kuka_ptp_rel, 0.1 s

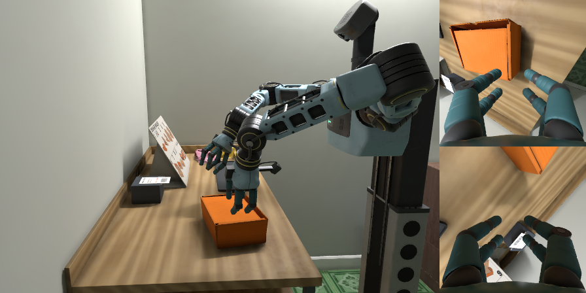R joints 93 51 -106 113 57 -49 30, 547 -127 142, 54 25 -80, 51 65 55, 35, tips 19 -25 131, 19 26 131, -19 25 131, -19 -25 131. L joints -43 120 26 106 130 -48 -62, 472 262 156, 12 -41 -90, -17 89 -43, 35, tips 19 26 131, 19 -26 131, -19 -26 131, -19 26 131. Torso joints 755. Base. Camera 547 1083 490, -3 -98 -22, -100 3 -1

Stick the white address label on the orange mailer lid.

R: PTP_REL {A1 -0.75, A2 0.36, A3 0.10, A4 -0.17, A5 -4.42, A6 0.45, A7 5.50}
L: PTP_REL {A1 0.40, A2 -0.01, A3 -0.05, A4 0.04, A5 0.11, A6 -0.30, A7 0.08}
SET_torso({t1 -2.3})
